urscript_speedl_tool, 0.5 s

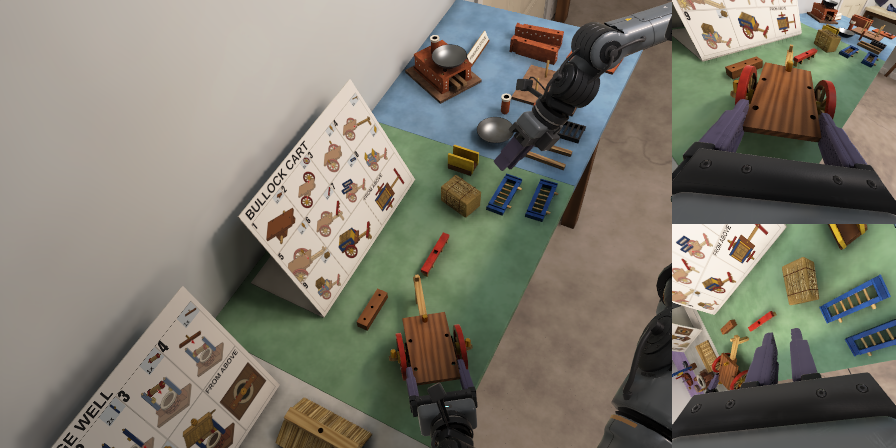R 228 1058 948, -56 82 -11, 66 52 54, 20. L 48 1160 535, -10 37 93, 99 0 10, 84. Base. Camera 1234, -9 79 61, 99 12 0

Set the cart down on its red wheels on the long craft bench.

speedl(in_tool([0.000, 0.004, -0.004, 0.00, 0.01, -0.06]), a=5) # right
rq_move(201) # right
speedl(in_tool([-0.011, -0.001, 0.004, 0.00, -0.02, 0.01]), a=5) # left
rq_move(0) # left
set_base([0.000, 0.000, 0.000])
